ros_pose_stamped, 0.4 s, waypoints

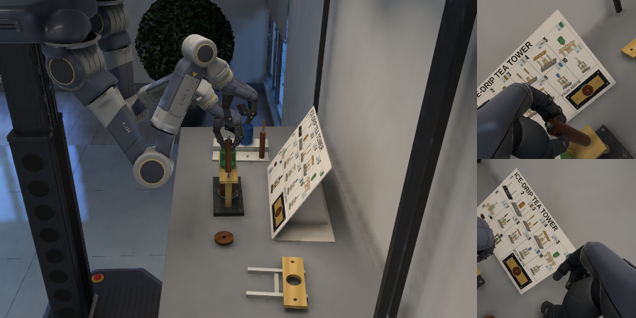R 468 -149 393, 0 0 -100, 94 34 0, 20, tips 15 23 124, 15 72 126, 6 43 74, -10 40 66, -22 39 59. L 445 -3 244, 2 -1 -100, -98 18 -2, 14, tips 15 -33 124, 24 -62 125, 6 -61 125, -10 -43 56, -22 -42 51. Base. Camera 384 -1288 939, 6 86 -50, 100 -6 2
right_pose: {position: {x: 0.4682, y: -0.1489, z: 0.3930}, orientation: {x: 0.575, y: 0.818, z: -0.002, w: 0.001}}
right_gripper: {position: 0.0197}
right_thumb: {thumb_x: 0.0148, thumb_y: 0.0227, thumb_z: 0.1244}
right_index: {index_x: 0.0146, index_y: 0.0716, index_z: 0.1259}
right_middle: {middle_x: 0.0061, middle_y: 0.0433, middle_z: 0.0739}
right_ring: {ring_x: -0.0097, ring_y: 0.0403, ring_z: 0.0660}
right_little: {little_x: -0.0216, little_y: 0.0389, little_z: 0.0593}
left_pose: {position: {x: 0.4448, y: -0.0028, z: 0.2440}, orientation: {x: -0.639, y: 0.769, z: -0.010, w: 0.006}}
left_gripper: {position: 0.0140}
left_thumb: {thumb_x: 0.0149, thumb_y: -0.0327, thumb_z: 0.1239}
left_index: {index_x: 0.0239, index_y: -0.0620, index_z: 0.1255}
left_middle: {middle_x: 0.0065, middle_y: -0.0612, middle_z: 0.1253}
left_ring: {ring_x: -0.0104, ring_y: -0.0431, ring_z: 0.0558}
left_little: {little_x: -0.0218, little_y: -0.0417, little_z: 0.0511}
base: {forward: 0.0000, left: 0.0000, turn_left: 0.000}

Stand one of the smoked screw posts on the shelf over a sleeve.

right_pose: {position: {x: 0.4683, y: -0.1489, z: 0.3929}, orientation: {x: 0.575, y: 0.818, z: -0.002, w: 0.001}}
right_gripper: {position: 0.0196}
right_thumb: {thumb_x: 0.0150, thumb_y: 0.0233, thumb_z: 0.1245}
right_index: {index_x: 0.0144, index_y: 0.0713, index_z: 0.1258}
right_middle: {middle_x: 0.0061, middle_y: 0.0435, middle_z: 0.0740}
right_ring: {ring_x: -0.0097, ring_y: 0.0403, ring_z: 0.0662}
right_little: {little_x: -0.0214, little_y: 0.0389, little_z: 0.0593}
left_pose: {position: {x: 0.4446, y: -0.0032, z: 0.2336}, orientation: {x: -0.639, y: 0.769, z: -0.010, w: 0.006}}
left_gripper: {position: 0.0000}
left_thumb: {thumb_x: 0.0159, thumb_y: -0.0454, thumb_z: 0.1200}
left_index: {index_x: 0.0222, index_y: -0.0553, index_z: 0.1235}
left_middle: {middle_x: 0.0062, middle_y: -0.0550, middle_z: 0.1230}
left_ring: {ring_x: -0.0106, ring_y: -0.0428, ring_z: 0.0558}
left_little: {little_x: -0.0212, little_y: -0.0409, little_z: 0.0517}
base: {forward: 0.0000, left: 0.0001, turn_left: 0.000}
